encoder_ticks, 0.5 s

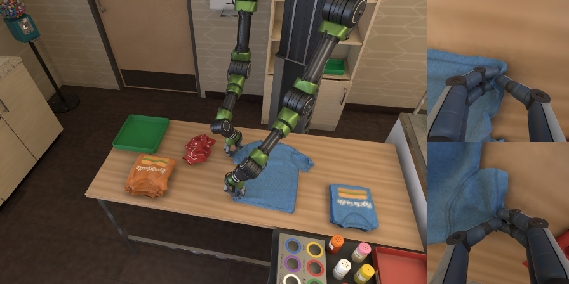R joints -20 9 67 29 -101 49, 416 -45 17, 2 -2 -100, 87 -49 3, 0, tips 0 -3 139, 12 6 143, -12 5 143. L joints -4 27 39 42 -51 100, 618 126 17, -1 2 -100, 48 -88 -2, 0, tips 0 5 140, 12 -7 143, -12 -7 143. Torso joints 787. Base. Camera 1204 587 1190, -49 -48 -73, -65 75 -6
1816,2147,2810,2376,896,2608,0,0,-3,139,12,6,143,-12,5,143,1999,2360,2494,2527,1463,3187,0,0,5,140,12,-7,143,-12,-7,143,787,0,0,2048

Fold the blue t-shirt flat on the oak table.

1818,2143,2816,2380,893,2610,0,0,14,129,12,-12,135,-12,-11,135,2002,2353,2508,2523,1455,3191,0,0,-15,128,12,11,136,-12,11,135,787,0,0,2048
